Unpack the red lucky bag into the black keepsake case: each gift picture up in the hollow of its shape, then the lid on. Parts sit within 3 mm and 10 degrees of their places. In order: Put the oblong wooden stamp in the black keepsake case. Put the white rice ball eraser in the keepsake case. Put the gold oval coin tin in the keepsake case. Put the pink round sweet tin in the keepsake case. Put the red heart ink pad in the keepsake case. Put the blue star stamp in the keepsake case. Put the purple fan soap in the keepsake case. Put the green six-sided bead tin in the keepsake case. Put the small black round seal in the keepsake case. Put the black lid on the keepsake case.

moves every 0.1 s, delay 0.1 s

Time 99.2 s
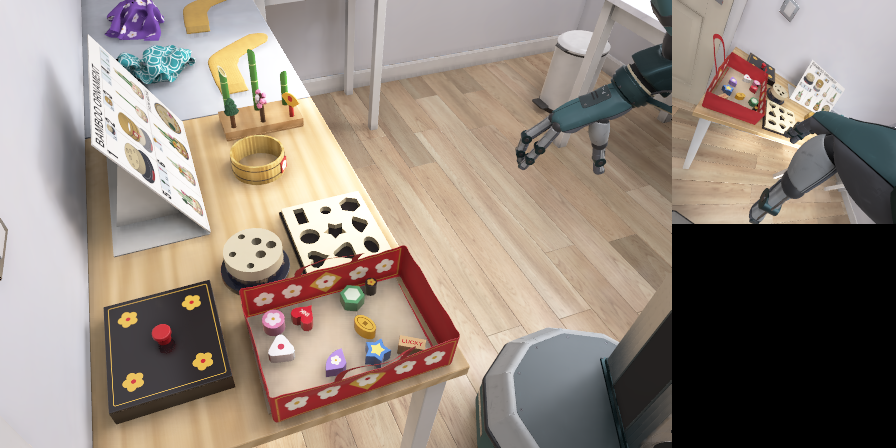C545 R591632414500600499401500515096t515488623i521606624m504606625e576502420

hold
Rm500498500
Ri498500500m500481499
Ri496500500m500456485
Ri495500500m501445462
Rm502458456
Ri498500500m502481468
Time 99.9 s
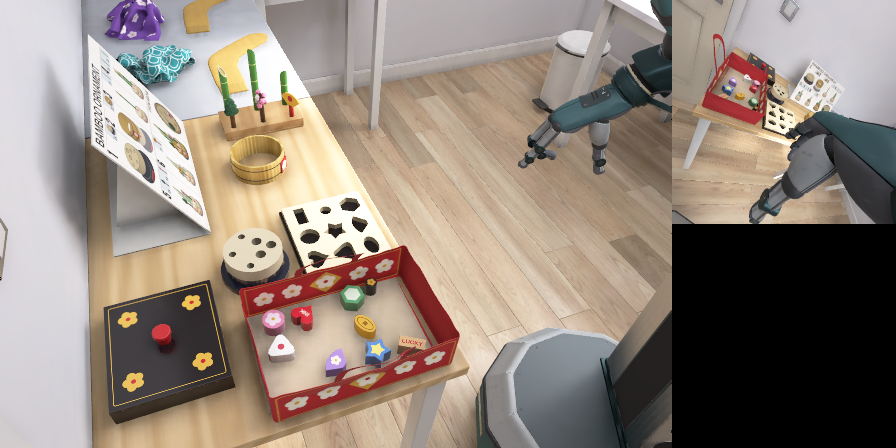C545 R591632414500600499401500515074t515488623i516605624m505548592e576502420

Rm501495486
Rm501499493
Rt500501500i499499500m500500495
R496503495499500503500t500511501i499489501m500500497
R489507487496500507500t500514501
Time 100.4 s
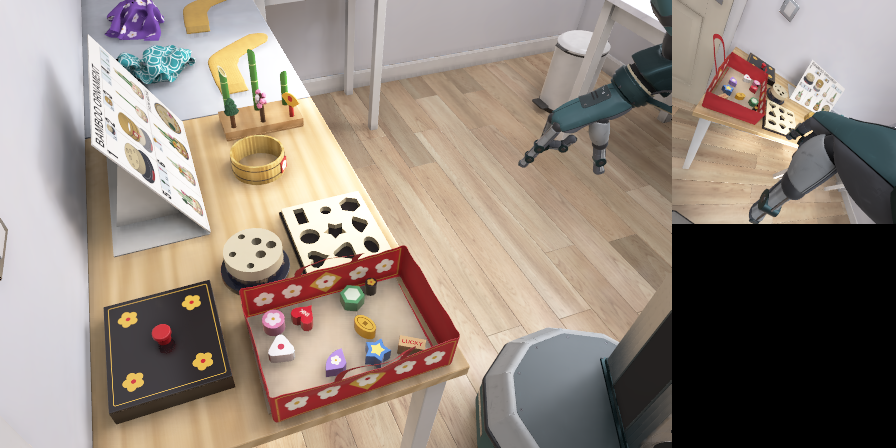C545 R590632414499600499401500515070t515489623i515604624m506544575e576502420

R483511479495499509500t500515501i500486501
R479514475495497511500t500506501i500496501
R478515474495495511500t500510501i501488501m500500499
R478514473496494510500t500505500i500496500m500500499
R477514472497493509500t500501499i500499499m499500500
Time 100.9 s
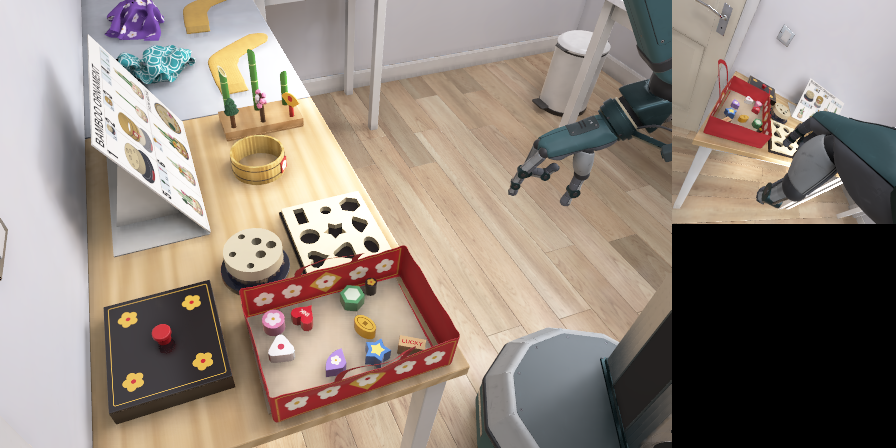C545 R579639401481598490402482509041t515508625i515585626m506544574e573516406

R477514472498492509500t500500499i500501499m500500501
R477513472499491508500t500508500i500490500m500500499
R477513471500491508500t501521498i502477498m501500497
R477513471501491507500t500499500i500501500m501500500
R477512471502490506500m500500501
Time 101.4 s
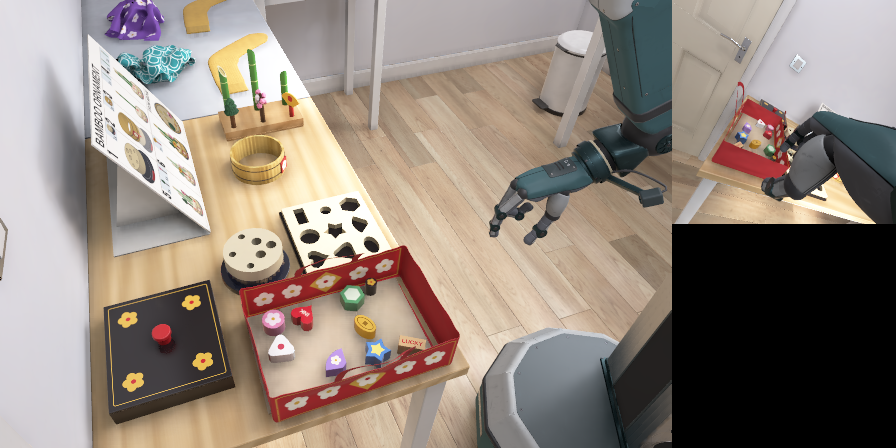C545 R567646387470594485405469496023t516520624i516572625m506544572e574524395

R475513470504489504500
R472514467506489503500
R473512469506489502500
R478510474506491501500
R486506483505494500500
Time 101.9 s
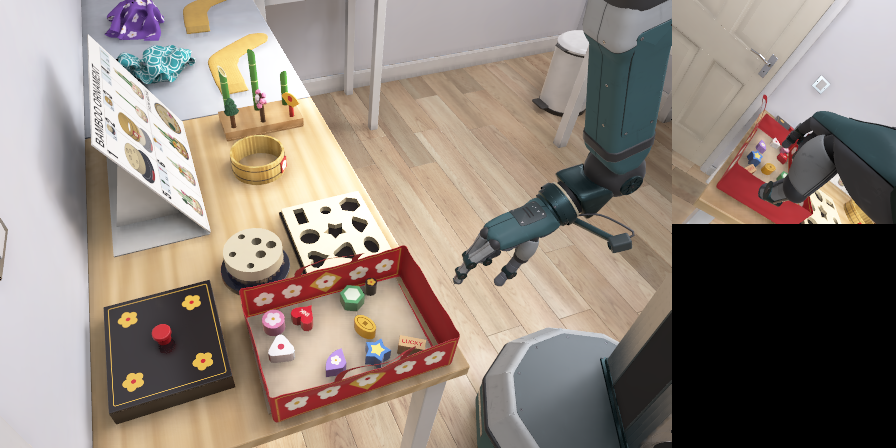C545 R553653371467594487410465475041t515508624i515585625m506544574e576527384

R495502492
hold
R501500500500500500500
hold
R500500500 B504500501
B516500505
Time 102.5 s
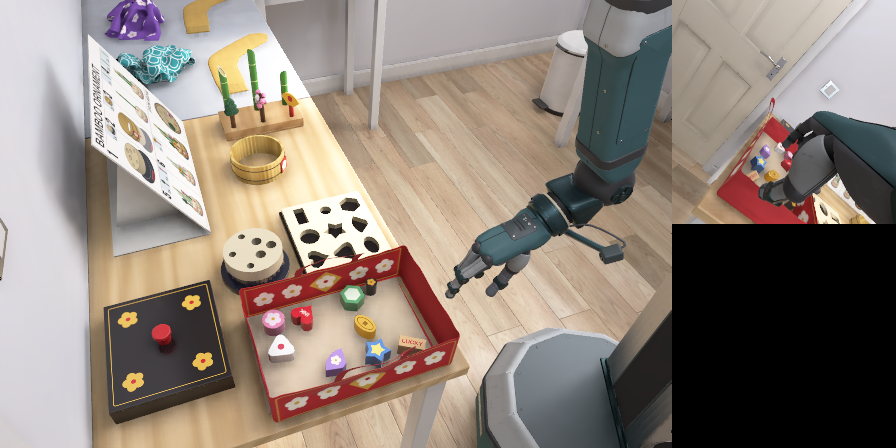C545 R551654368468594489411466470041t515508624i515585625m506544574e577527381

B531500510
B544501514
B554501516
B559501517
B558501517
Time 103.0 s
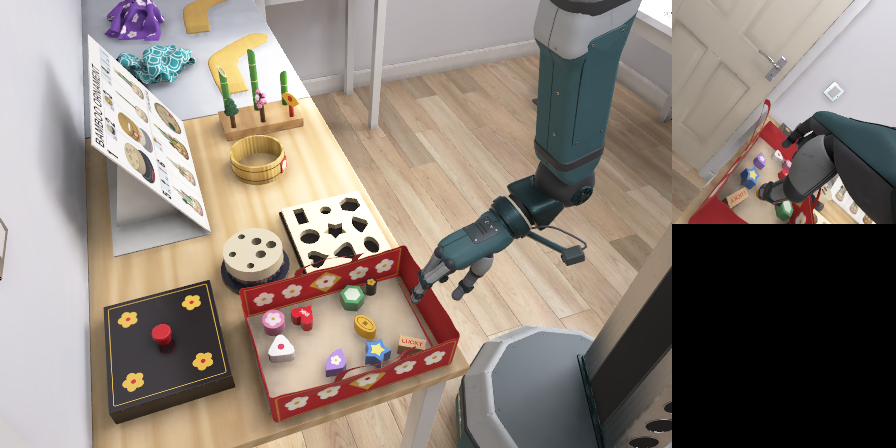C545 R531654365468594488413466466041t515508624i515585625m506544574e554527379

B553501516
B544501513
B531500509
B516500504
hold
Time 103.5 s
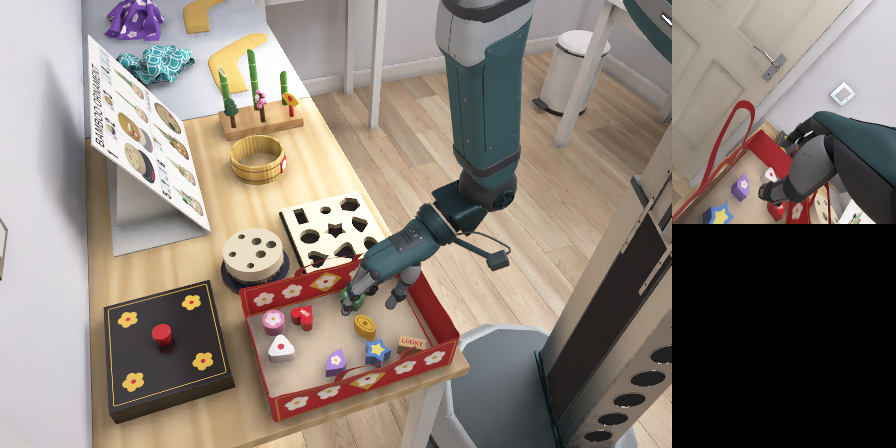C545 R510654361469594486414466462041t515508624i515585625m506544574e536527377

hold
hold
hold
R508490503503497502500t500503500i500498500
R520482506507494505500t500513500i500488500
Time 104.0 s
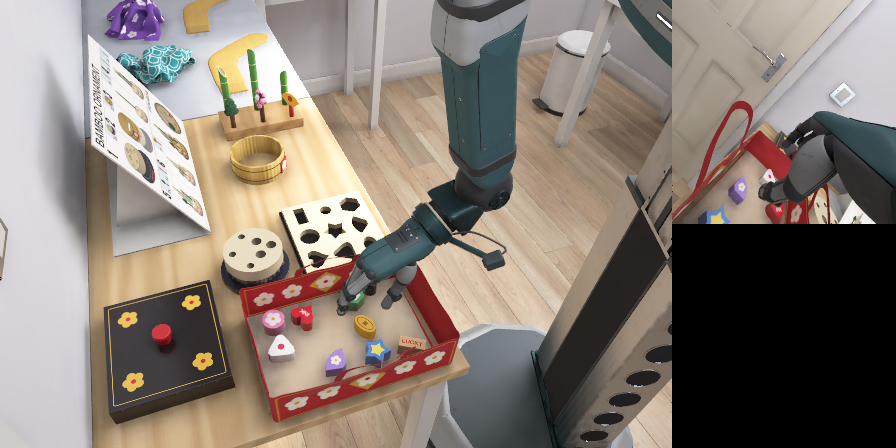C545 R511653361469594486415466461041t515508624i515585625m506544574e536526377

R530487509510491506500
R534500511513489504500t500511500i500488500
R528514510515489503500t500502500i500495500
R520525508515489502500t500502500i500497500
R512530505515489502500t500499500
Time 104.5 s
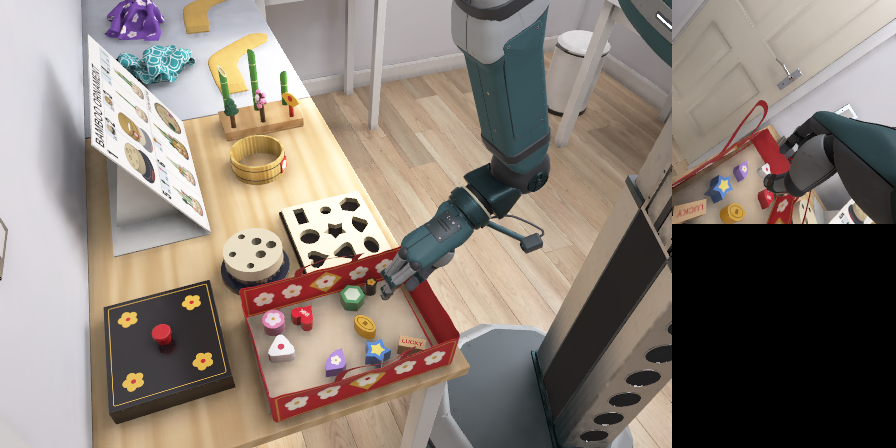C545 R524651367463593499425469441022t515521624i515572626m506544574e537527375

R507531503515488502500t500506499i500492499
R502532501514488502500t500503500i500499500
R499532500514489502500t501508499i501492499m500500499
R497530499513489501500t500499500i500503500m500500501
R497528498512489500500
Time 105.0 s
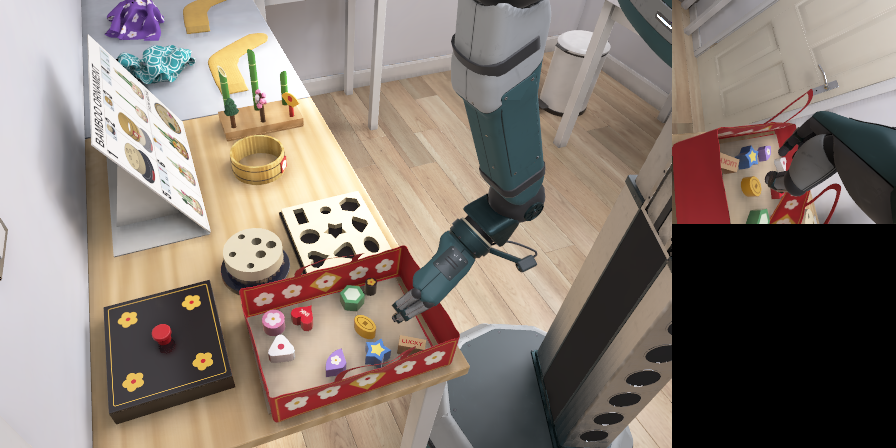C545 R527670369457589516443487419013t516526624i516566625m506544573e539542373

R499524498511491500500m500500501
R501519498508492499500t500499500
R505510496505494499500
R510504494502495500500
R508501496
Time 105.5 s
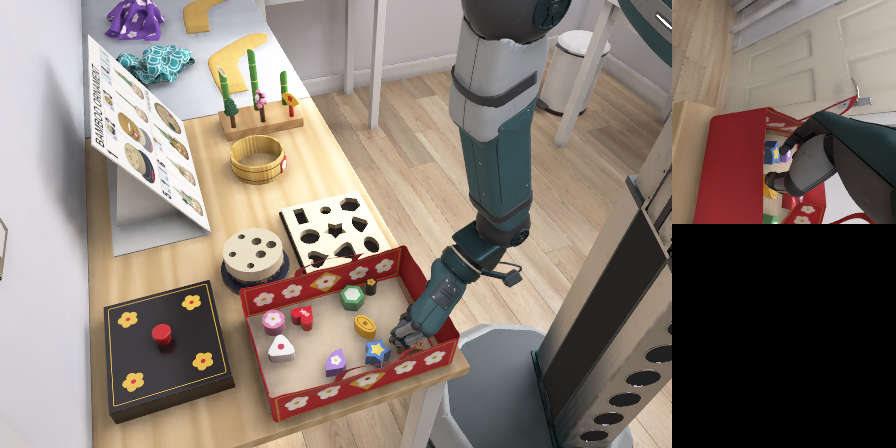C545 R527679368454586523455500411018t515523624i516570625m506544575e541547372

hold
hold
R501509499
R502517499
R502518499
